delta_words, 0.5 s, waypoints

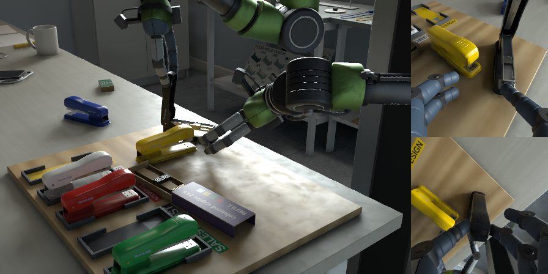R -80 271 924, 11 99 2, 10 -3 99, 31, tips 0 -19 146, 12 41 147, -12 17 149. L 15 371 847, -77 61 22, 31 6 95, 55, tips 0 37 146, 12 -36 147, -12 -35 147. Camera 1160, 0 40 92, 100 1 0

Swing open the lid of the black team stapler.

R left 58 down 18 away 24 tipnear 1 tipright 3 close 14t500501499i500500500m500487496 L right 1 down 4 tipaway 0 open 3t500503500i500500500m500499500
